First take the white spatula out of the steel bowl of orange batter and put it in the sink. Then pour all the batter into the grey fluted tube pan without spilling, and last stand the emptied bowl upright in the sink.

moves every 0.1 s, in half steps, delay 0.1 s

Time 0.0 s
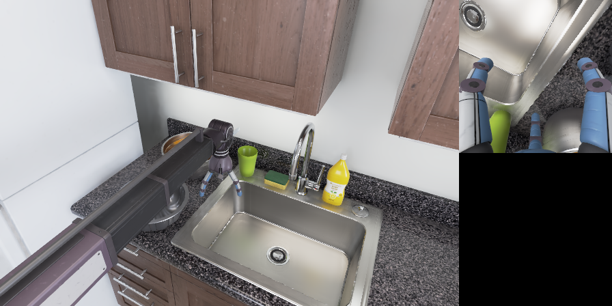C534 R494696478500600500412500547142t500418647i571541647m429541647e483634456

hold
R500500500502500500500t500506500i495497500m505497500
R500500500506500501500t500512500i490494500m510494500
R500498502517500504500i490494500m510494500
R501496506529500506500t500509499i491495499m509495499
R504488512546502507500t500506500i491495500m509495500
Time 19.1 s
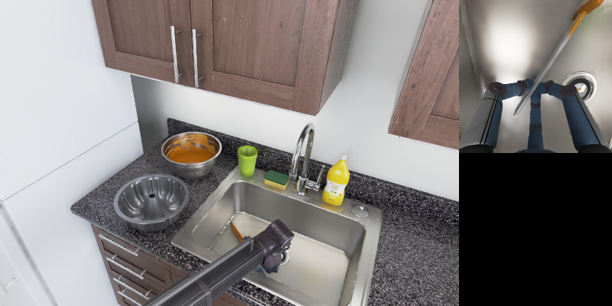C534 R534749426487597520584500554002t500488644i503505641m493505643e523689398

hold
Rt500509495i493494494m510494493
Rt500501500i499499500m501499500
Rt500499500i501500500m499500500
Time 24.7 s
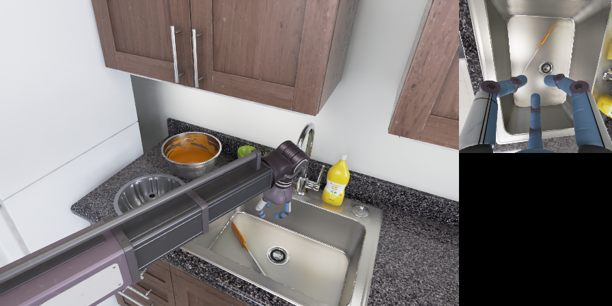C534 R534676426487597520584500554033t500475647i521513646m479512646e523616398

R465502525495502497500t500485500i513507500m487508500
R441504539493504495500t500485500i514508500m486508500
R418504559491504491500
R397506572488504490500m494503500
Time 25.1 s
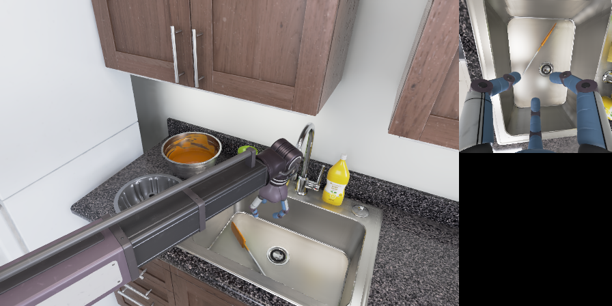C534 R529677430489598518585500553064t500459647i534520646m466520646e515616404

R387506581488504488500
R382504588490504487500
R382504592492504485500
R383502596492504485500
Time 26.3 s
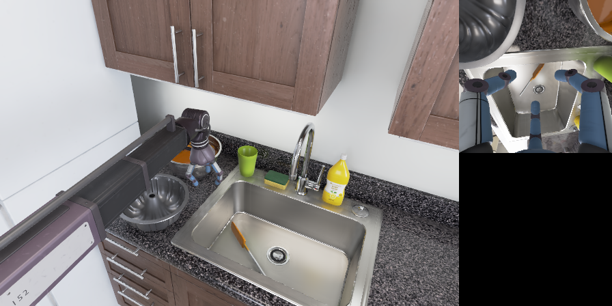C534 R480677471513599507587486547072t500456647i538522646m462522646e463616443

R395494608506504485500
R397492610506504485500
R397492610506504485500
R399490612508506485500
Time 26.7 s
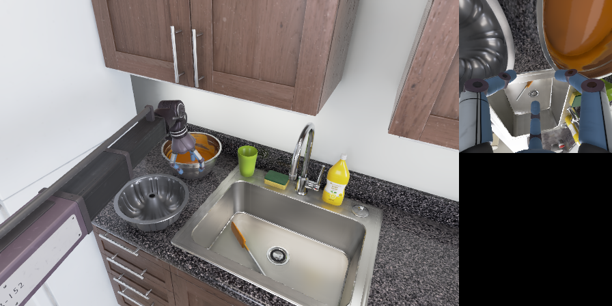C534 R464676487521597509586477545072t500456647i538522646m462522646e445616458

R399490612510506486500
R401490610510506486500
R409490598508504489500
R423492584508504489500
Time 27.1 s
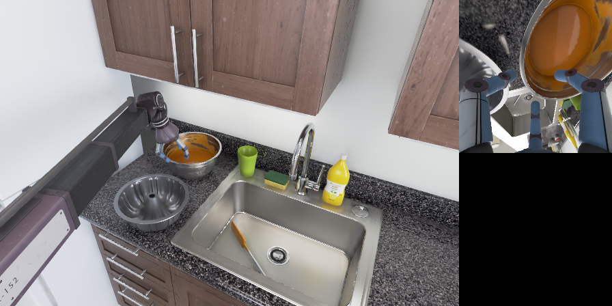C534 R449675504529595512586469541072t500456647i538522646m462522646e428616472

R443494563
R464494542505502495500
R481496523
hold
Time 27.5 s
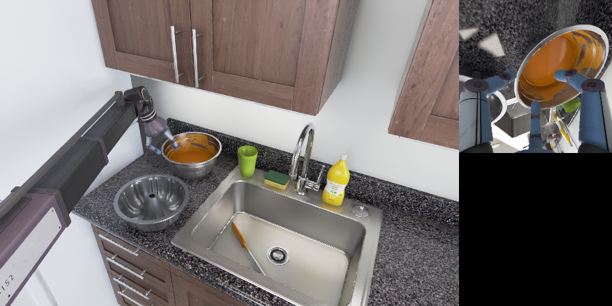C534 R439674515534593515585463539072t500456647i538522646m462522646e416617481

hold
hold
hold
R500502500
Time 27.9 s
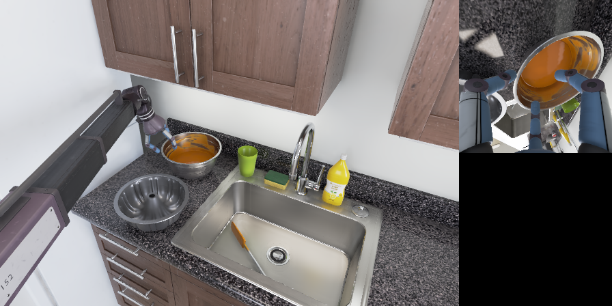C534 R438673517534593515584463538072t500456647i538522646m462522646e415616482

R500510500e500510500
R500524500e500524500
R500544500e502540502
R500562500e504554501
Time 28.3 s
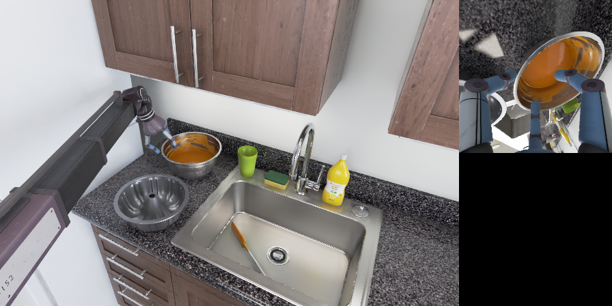C534 R438675517534593515584462538072t500456647i538522646m462522646e415619482

R500574500e507562503
R500576500e507564503
R500576500e505564503
R500574500e502564502
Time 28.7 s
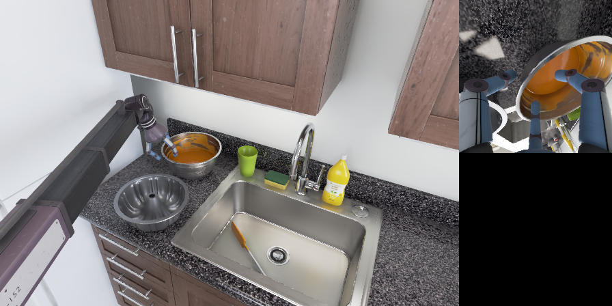C534 R438685517533593515585464538072t500456647i538522646m462522646e416629483

R500570500e500564500
R500558500e495560497
R500540500e495542497
hold
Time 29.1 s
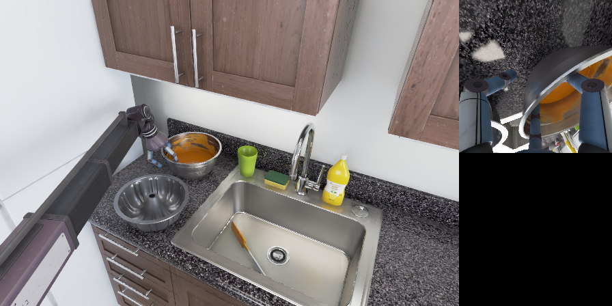C534 R438694517534593515585463538072t500456647i538522646m462522646e415638482

hold
hold
hold
R502500502t500504500i497498500m503498500
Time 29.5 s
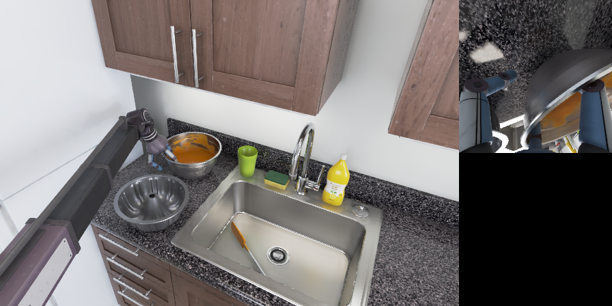C534 R438696517534593515584462538072t500456647i538522646m462522646e415639482

R505500503t500506499i493496499m507496499
Rt500502500i499499500m502499500
Rt500505500i496497500m504498500
Rt500509501i493496501m507496501
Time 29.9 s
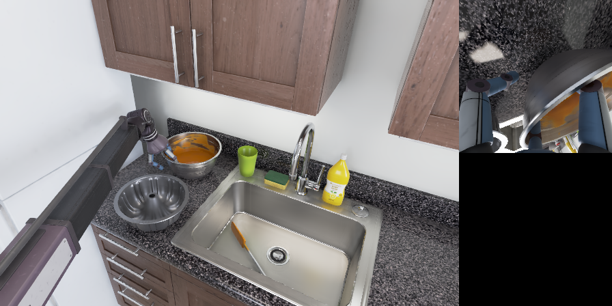C534 R438696517534593515584463538062t500461646i534520646m466519646e415639483

Rt500512501i490495501m510495501
Rt500512500i490495500m510494500
Rt500513500i490494500m511494500
Rt500506500i490494500m510494500
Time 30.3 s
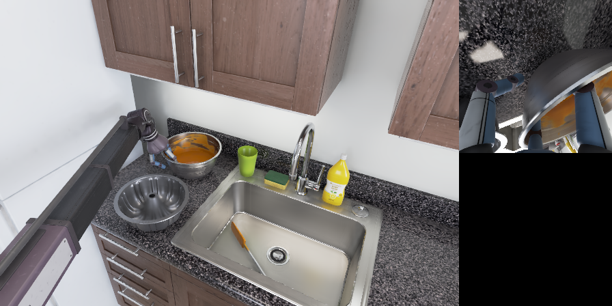C534 R439696517534593515584463538040t500473647i525515647m475514647e415639483

Rt500506500i496497500m504497500
Ri496497500m504498500
Rt500509497i492495496m508495496
Rt500503500i498499500m502499500
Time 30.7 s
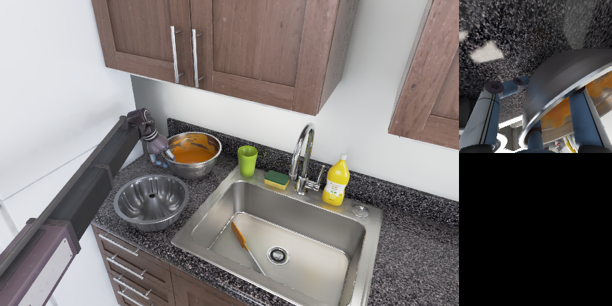C534 R439696517534593515584463538025t500481647i518510647m482510647e415639483

Rt500505500i496498500m504498500
hold
Rt500504500i497499501m503498501
Rt500499500i496498500m504498500
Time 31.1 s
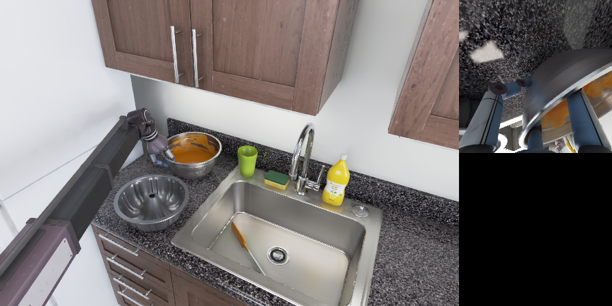C534 R438696517534593515584463538015t500486647i514508646m487508646e415639483

Rt500499500i496498500m504498500
Ri496497500m505497500
Ri496497500m504497500
Ri496497500m505497500
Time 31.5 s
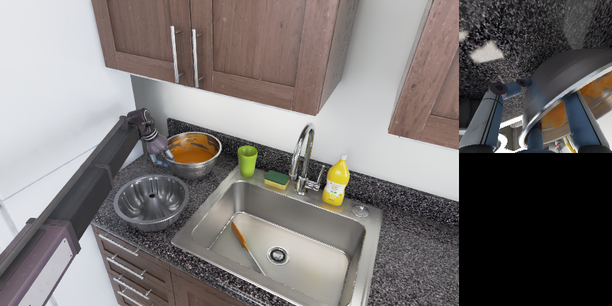C534 R439696517534593515584463538009t500485647i510506647m491505647e415639483

Ri495498500m505497500
Ri495498500
Rt500510495i488494492m512493492
Rt500520489i477487482m523487481
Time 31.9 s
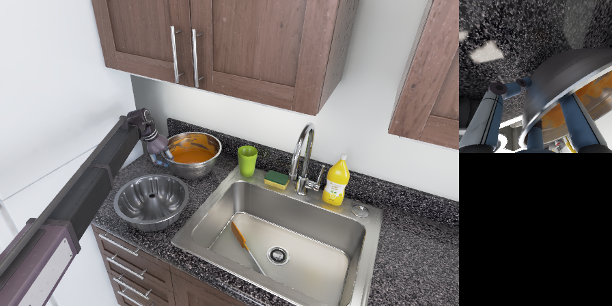C534 R439696517534593515584463538005t500485647i507504648m494503648e415639483

Rt500526483i470483471m531483470
Rt500525484i471484473m530484472
hold
hold
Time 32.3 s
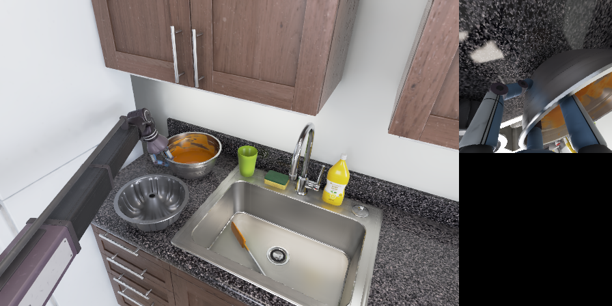C534 R439696517534593515585463538000t500488645i505502645m495501646e415639483

R500494500
R500482500e500484500
R500464500e500466500
R500444500e498452498
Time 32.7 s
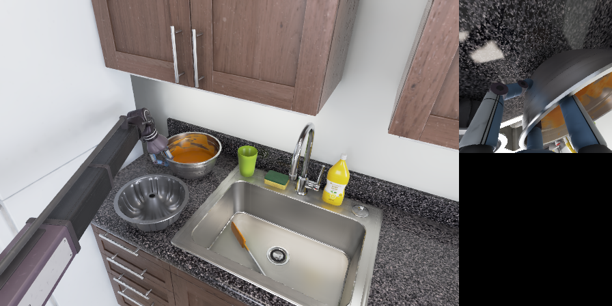C534 R438696517534593515585463538000t500488645i505502645m495501646e415639483

R500428498e492440497
R500418498t500526484e489436494
R500418498i472487475m529487474e487436494
R499412496503500493500e482436490
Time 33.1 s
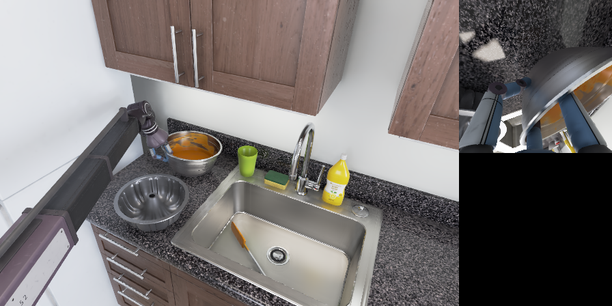C534 R439688517532593515585464538001t500484647i505499644m496498645e416630483

R497420496e487436494
R497436496503500492500e493450497
Re496470499
hold
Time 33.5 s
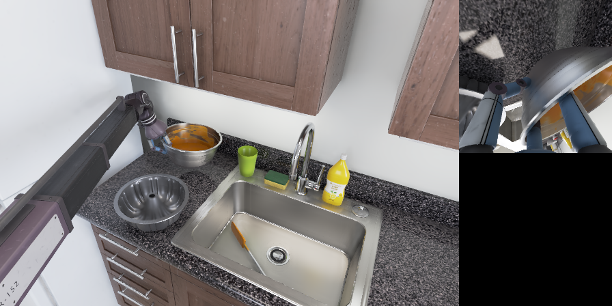C534 R438677517533593515585464538001t500484647i505500644m496498645e416619483

hold
hold
R497492494505500491500
R497492492
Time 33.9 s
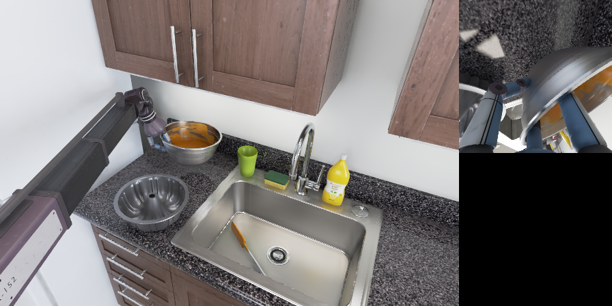C534 R438676518533593515585464539001t500484647i505500644m496498645e416619483

R492492487
R489492479
R483492468
R478492461
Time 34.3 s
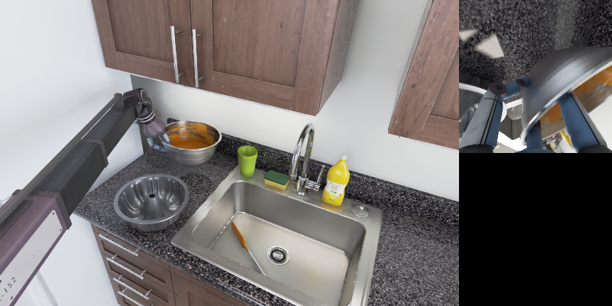C534 R438676516534593515585463538001t500484647i505500644m496498645e415619482

R475492455
R475492453
R477492457
R483492464
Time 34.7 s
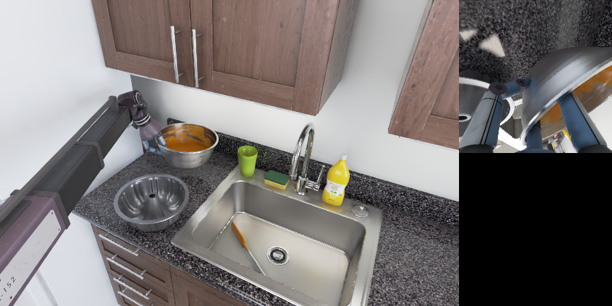C534 R435676511534593515585463538001t500484647i505500644m496498645e412619476

R486492474
R491492483
R494492489
hold
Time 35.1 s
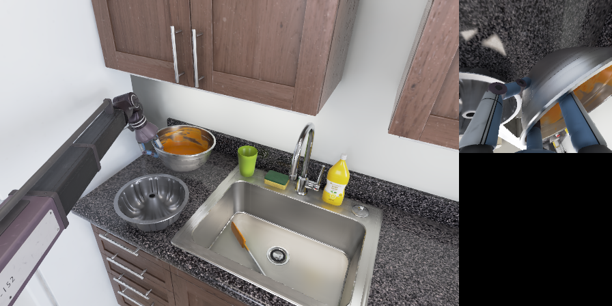C534 R432676506534593515585463538001t500484647i505500644m496498645e410619471

hold
hold
hold
hold
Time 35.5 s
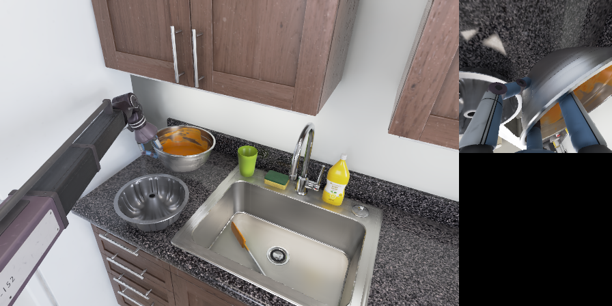C534 R432676506534593515585463538001t500484647i505500644m496498645e410619471

hold
R499492496
hold
hold
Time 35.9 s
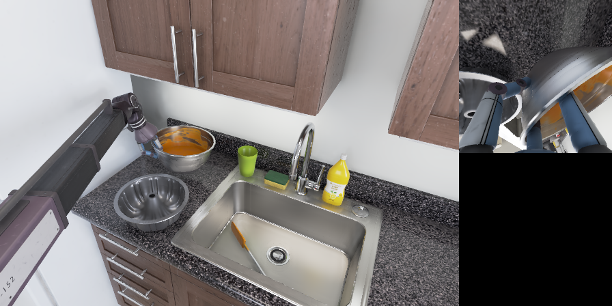C534 R432676505534593515585463538001t500484647i505500644m496498645e410619471

R499488496
R497478496e493488497
R497464496e493472497
R498446498e492458497
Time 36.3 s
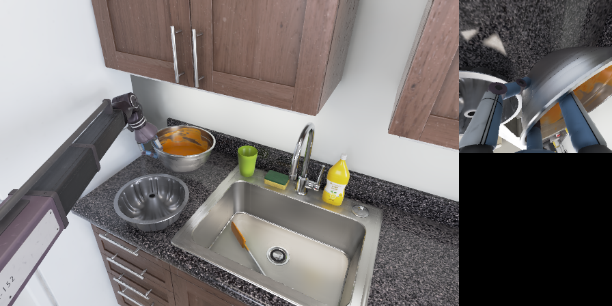C534 R432676505534593515585463538001t500484647i505500644m496498645e410618471

R500428498e490446497
R500416498e487438496
R499414496e487436494
R497414496e487436496
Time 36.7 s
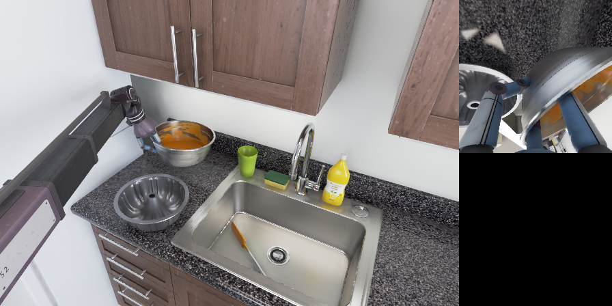C534 R432668505534593516584462538001t500484647i505499644m496498645e410611470

R497414496e490436497
R498416498e492436497
R498416498e492436499
R498416498e494436499
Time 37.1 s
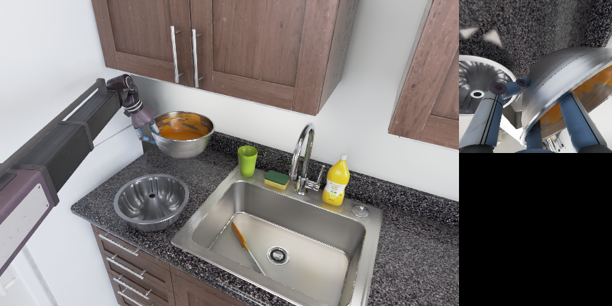C534 R432657505535592516584461538001t500484647i505499644m496498645e409599470

R498418498e494436499
R497424496e498436500
R499436496e500444502
Re505462503
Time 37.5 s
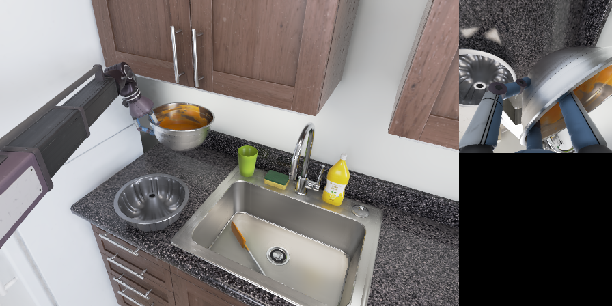C534 R432647505535592516584462538001t500484647i505499644m496498645e409589470

hold
hold
hold
hold
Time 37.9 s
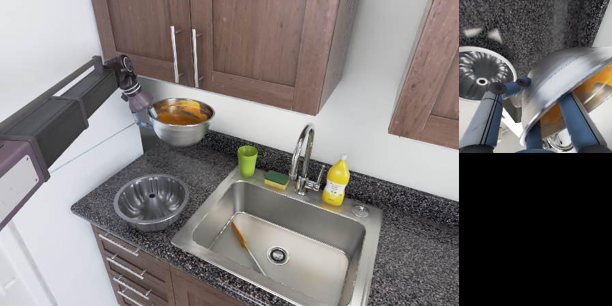C534 R432644505534593515585463538001t500484647i505499644m496498645e410586470

R497492496
R495492493503502492500
R490492487503506493500
R487494480501508496500
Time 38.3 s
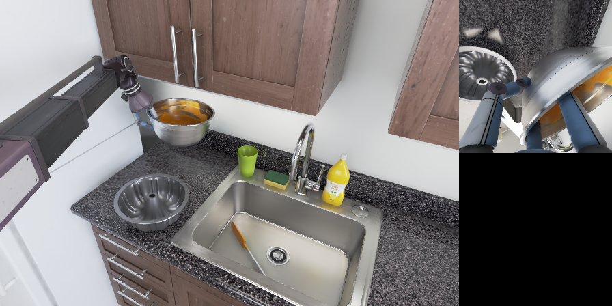C534 R432644505534593515585463538001t500484647i505499644m496498645e410586470

R480496471502512498500
R474498461500516502500
R464500451501522504500
R457502444499528506500
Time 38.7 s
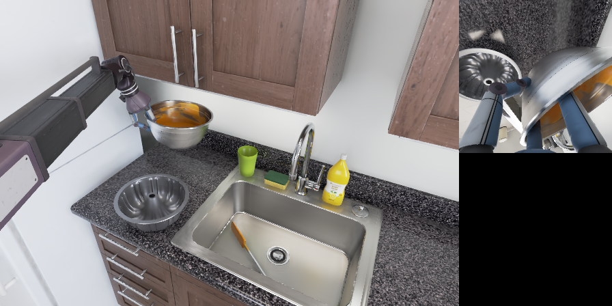C534 R430644502533594513587465534001t500484647i505499644m496498645e408586469

R448502435499532508500
R442502434497534510500
R437502432500536512500
R436502433500536512500
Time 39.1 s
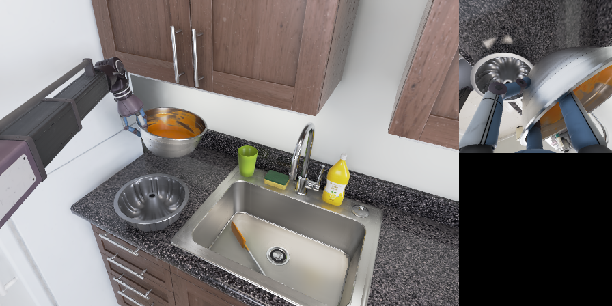C534 R423645493527596507594472520001t500484647i505500644m496498645e405586463

R434502435500538512500
R432502437500538512500
R431502443502538512500
R432500447502536512500
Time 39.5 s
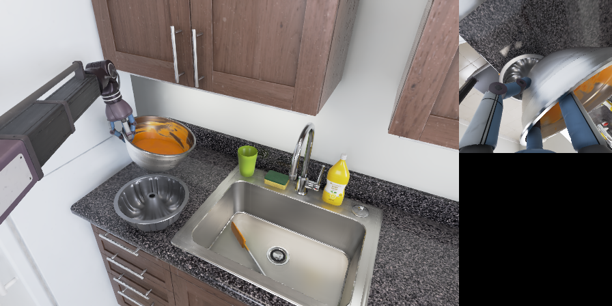C534 R411647482517599501599483499001t500484647i505500644m496498645e400586455

R434500453502534512500
R437498459501532510500
R444498466501528508500
R451498471501524506500
